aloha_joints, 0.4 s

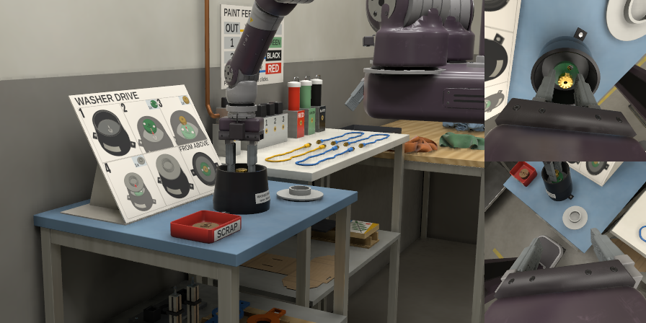R joints 67 14 39 123 65 42 6, 260 -311 226, 47 45 -76, 68 -73 -1, 94. L joints -33 63 20 59 0 39 133, 478 -87 87, 0 0 -100, -99 -16 0, 38. Torso joints 869. Camera -158 1285 386, 41 -89 -18, -91 -42 0
[-0.583, 1.095, 0.350, 1.023, -0.002, 0.675, 2.313, 0.41, 1.173, 0.251, 0.677, 2.144, 1.131, 0.739, 0.111, 1.00, 0.869]

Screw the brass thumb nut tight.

[-0.580, 1.093, 0.351, 1.024, 0.005, 0.669, 2.307, 0.00, 1.171, 0.251, 0.677, 2.144, 1.133, 0.738, 0.112, 1.00, 0.869]
